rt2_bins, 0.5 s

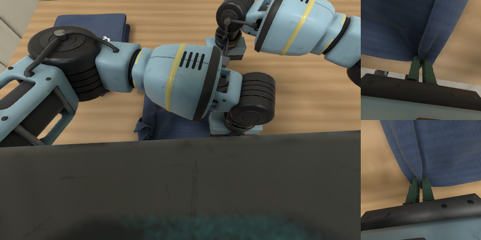R 553 -154 846, 0 -1 -100, 4 100 -1, 8. L 311 -135 848, 0 0 -100, -3 -100 0, 8. Base. Head -3 66. Camera 168 -3 1301, 41 -2 -91, -5 -100 0

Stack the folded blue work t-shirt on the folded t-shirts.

0 131 158 170 128 128 123 239 131 159 171 128 129 122 240 128 128 128 128 128
